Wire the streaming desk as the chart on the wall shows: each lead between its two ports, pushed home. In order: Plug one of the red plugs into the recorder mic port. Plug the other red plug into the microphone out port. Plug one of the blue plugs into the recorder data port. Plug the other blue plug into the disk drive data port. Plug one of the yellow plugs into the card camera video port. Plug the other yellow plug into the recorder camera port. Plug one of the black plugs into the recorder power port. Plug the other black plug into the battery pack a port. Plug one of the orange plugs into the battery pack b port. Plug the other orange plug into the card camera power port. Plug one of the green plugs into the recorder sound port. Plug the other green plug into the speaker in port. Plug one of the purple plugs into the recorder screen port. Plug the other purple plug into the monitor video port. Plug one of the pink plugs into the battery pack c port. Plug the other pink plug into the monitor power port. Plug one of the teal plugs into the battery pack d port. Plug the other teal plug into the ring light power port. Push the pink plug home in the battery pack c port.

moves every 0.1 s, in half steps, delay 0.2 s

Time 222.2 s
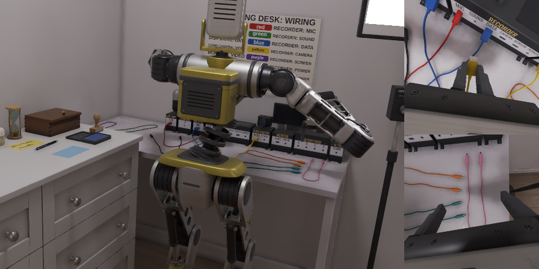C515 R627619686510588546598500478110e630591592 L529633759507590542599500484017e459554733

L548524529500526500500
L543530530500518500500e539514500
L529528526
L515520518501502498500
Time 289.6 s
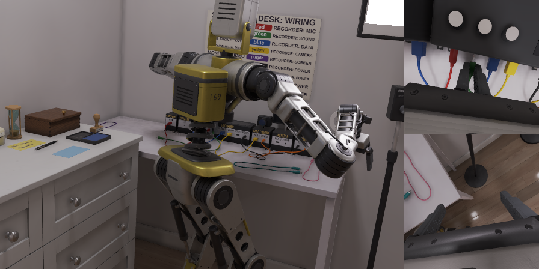C515 R642620621532588534573500432110e597590538 L525642778509597522592500461010e458559744

L504500509
L504500509
L505498512
L505498512
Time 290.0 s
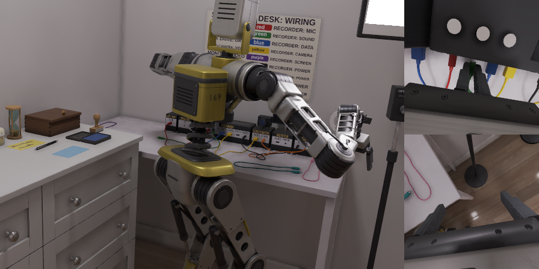C515 R642620621532588534573500432110e597590538 L526642780509597522592500461010e459559745

L505498515
L505498512
L505500515
L508500518
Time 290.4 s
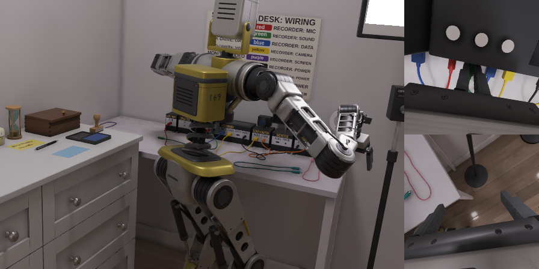C515 R642619621532588534573500432110e597590538 L527642781508597521592500461010e460560745

L508500521
L508500521
hold
hold
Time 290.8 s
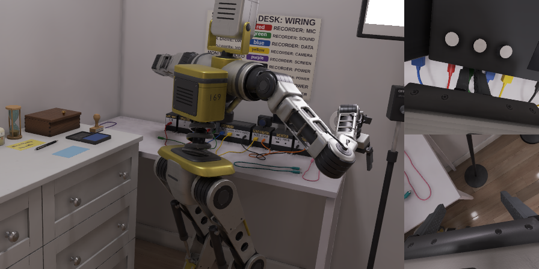C515 R642619621532588535573500432110e597590538 L527642782508598521592501461010e461560745

L504500509
L501500503
L498500499
L498500496
L499500495
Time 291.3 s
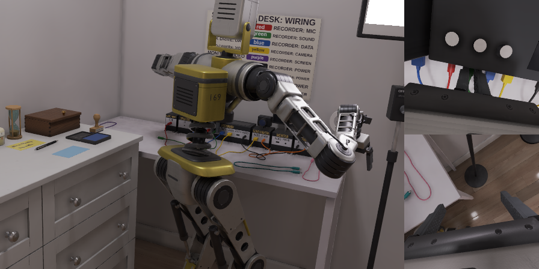C515 R642620621532588534573500432110e597590538 L527642782509597521592501461010e461560745

hold
hold
L499500495498500499510
L499500495498500499508
